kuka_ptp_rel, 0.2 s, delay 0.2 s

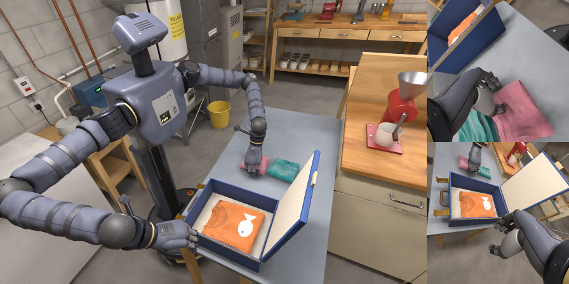R joints 107 87 -111 106 116 -58 -46, 451 -372 232, 0 0 -100, 54 84 0, 41, tips 15 19 124, 21 75 125, 4 75 125, -13 75 122, -27 77 109. L joints 61 50 -86 107 76 -61 -28, 431 172 46, -3 30 -95, -9 95 30, 46, tips 15 -16 125, 21 -78 126, 4 -77 126, -13 -78 122, -28 -80 110. Torso joints 742. Base. Camera 737 -539 854, -46 62 -64, 84 53 -9

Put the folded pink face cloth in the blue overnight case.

R: GRIP(41.0)
L: PTP_REL {A1 -0.57, A2 -0.30, A3 -0.19, A4 -0.70, A5 -0.38, A6 0.59, A7 -0.33}
L: GRIP(46.5)
